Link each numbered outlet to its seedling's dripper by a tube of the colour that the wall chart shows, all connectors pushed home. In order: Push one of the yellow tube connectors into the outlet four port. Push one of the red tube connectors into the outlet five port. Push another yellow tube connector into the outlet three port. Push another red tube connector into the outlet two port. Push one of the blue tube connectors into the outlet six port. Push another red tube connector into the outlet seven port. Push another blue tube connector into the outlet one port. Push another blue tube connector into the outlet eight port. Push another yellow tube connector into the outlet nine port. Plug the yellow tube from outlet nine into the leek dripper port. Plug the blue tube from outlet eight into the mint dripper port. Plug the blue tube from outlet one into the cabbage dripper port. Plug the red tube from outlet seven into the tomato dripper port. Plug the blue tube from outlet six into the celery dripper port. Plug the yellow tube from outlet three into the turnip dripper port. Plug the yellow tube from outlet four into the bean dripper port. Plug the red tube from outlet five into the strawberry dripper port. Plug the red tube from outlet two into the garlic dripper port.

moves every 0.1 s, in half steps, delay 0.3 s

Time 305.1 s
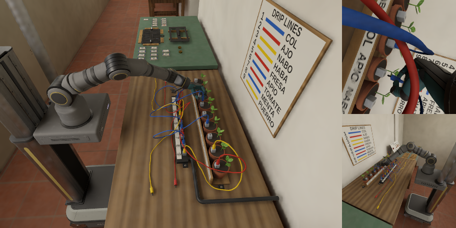C545 R546670447552556435578499562003t516527591i515547592m505538553e449603417

R499512498501500502500
R499510498
Rt500507497i501493497
Rt500508496i501492496
Rt501509496i502491495
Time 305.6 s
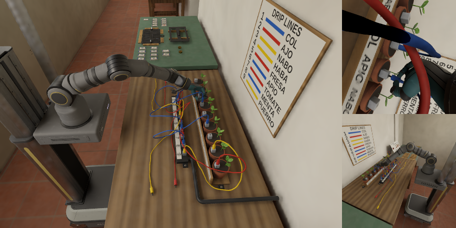C545 R545672448550557435578502562003t515527590i515547592m505538553e450604417

Rt501510496i502490495
Rt501511495i502489493
Rt502516492i503484489
R500510496503500498500t502518490i503482487
R498512497t503519489i503481486
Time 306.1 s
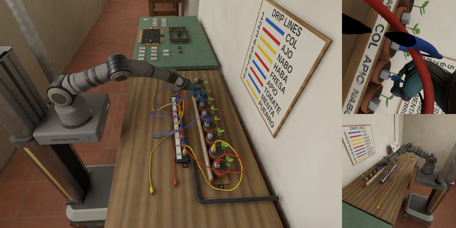C545 R545673448550557435578502562003t515528590i516547592m505538553e450604417

R500514496505500497500
R500514496504496500500
R500516496504488500500
R498518497503482501500
R498518497500478500500
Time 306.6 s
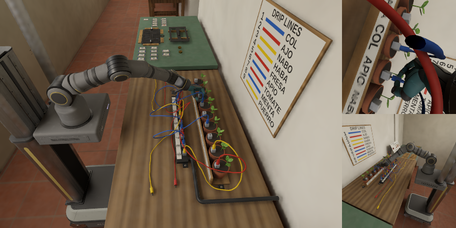C545 R545673448551558436578500562002t513528590i515547592m505538553e450605417

R498518497500476500500
R498518497501474502500e500498469
R500516496501480502500e501502471
R499512498499486503500
R499512498
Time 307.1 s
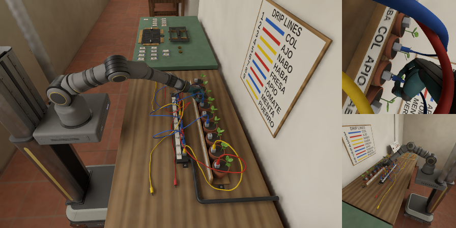C545 R546675448560558444569498572002t513528590i515548592m505538553e449603412

hold
hold
R501512497500504504500
R502512499501508509500
R502512499503510508500
